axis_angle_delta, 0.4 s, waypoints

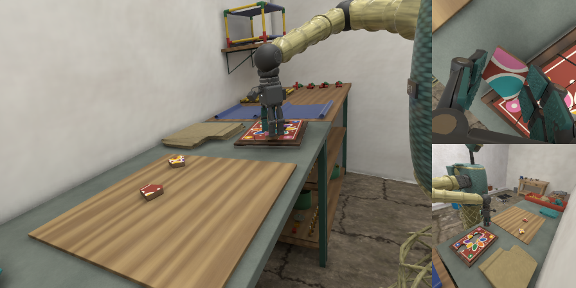R 520 -290 85, 0 0 -100, 54 -84 0, 54. Base. Camera 328 579 344, 41 -86 -31, -91 -38 -13

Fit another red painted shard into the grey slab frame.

position: 0.5 -8.9 -0.7; rotation: -0.04 -0.01 -1.00 12.5; gripper: 4.2
base: 0.0 0.0 0.0
